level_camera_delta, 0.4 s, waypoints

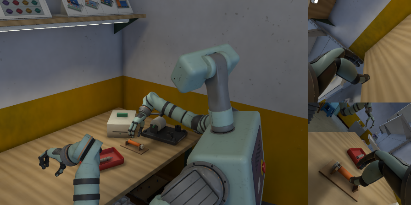R -82 635 1244, -18 96 -23, -58 -29 -76, 34, tips 13 16 104, 17 62 105, 4 62 105. L -326 525 782, -38 91 17, 83 42 -37, 34, tips 13 -16 104, 18 -62 105, 4 -63 105. Base. Camera 1502, 0 35 94, 100 -1 0

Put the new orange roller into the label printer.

R495535493500500500501t500499500i500500500m500500500 L500500500500500500501t500500500i500500500m500500500 B500500500
